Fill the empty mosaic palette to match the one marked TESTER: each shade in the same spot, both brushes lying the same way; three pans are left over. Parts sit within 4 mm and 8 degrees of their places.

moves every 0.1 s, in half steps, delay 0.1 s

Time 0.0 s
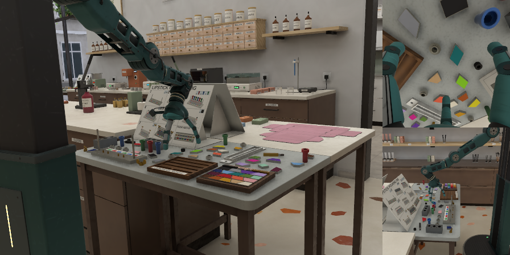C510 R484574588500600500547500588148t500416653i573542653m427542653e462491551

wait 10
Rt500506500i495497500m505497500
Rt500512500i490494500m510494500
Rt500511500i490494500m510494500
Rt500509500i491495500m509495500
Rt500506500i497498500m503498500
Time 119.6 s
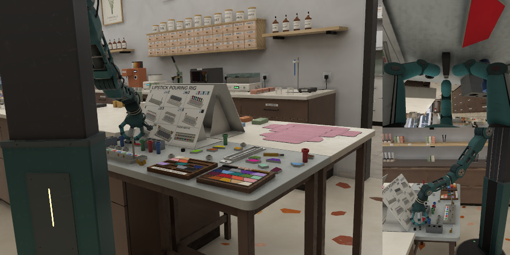C510 R421588660462590521419478445024t500480636i517510637m482510636e423507578

R500502498
hold
Rt500505500i496497500m504498500
hold
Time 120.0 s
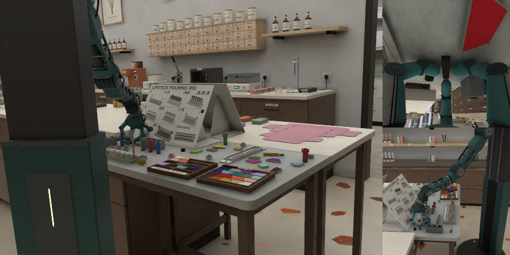C510 R421588660462590521419478445024t500480636i517510637m482510636e423508577

Rt500505500i495497500m504497500
Rt500504500i495497500m504497500
Rt500504500m504497500
Rt500500499i498499498m501499499
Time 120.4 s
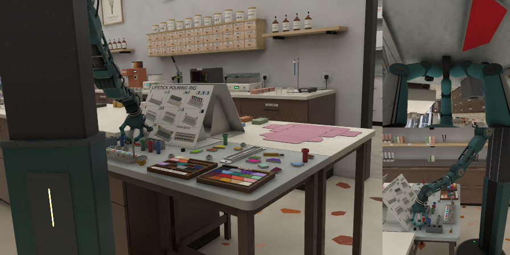C510 R421588660462590521419478445013t500485637i513508638m487507637e423508577

Rt500502497i495497495m503498497
Rt500504496i492495493m505497495
R500492500t500506496m505497496
R500480500
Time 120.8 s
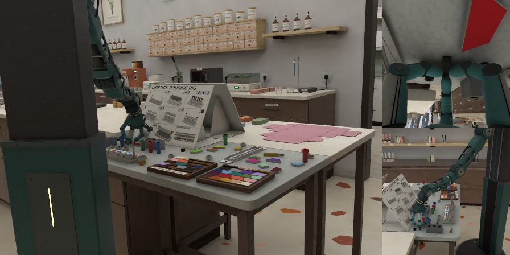C510 R421588660462590521419478445010t500484636i513507637m492505633e423508577

R500478500
hold
R500496500
R500500500
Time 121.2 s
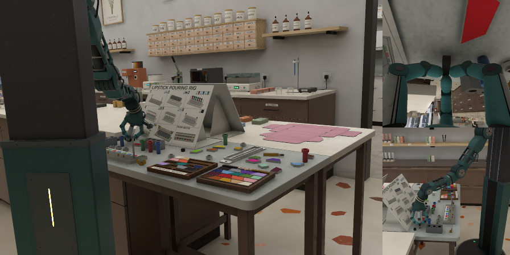C510 R421585660462590521419478445008t500485637i513507637m494504632e423509576

hold
R502488498500502500500
R503466495500508500500
R508446483500522500500
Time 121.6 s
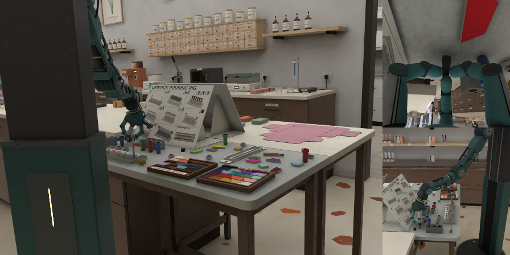C510 R422583660462590521418478447008t500485637i513507637m494504632e423511574

R515430465500544500500
R521436448500564500500
R525458440500580502500
R529482435502588502500
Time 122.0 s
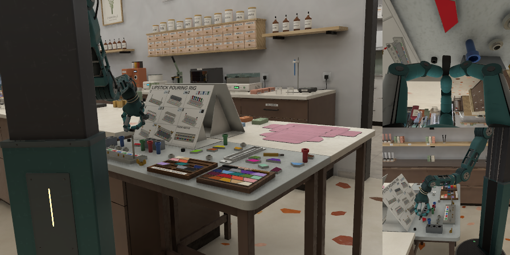C510 R425571654470590532406479473008t500485637i513507637m494504632e421517564

R530496433509590503500
R530502433517592504500
R530502433527592504500
R530502431533590507500
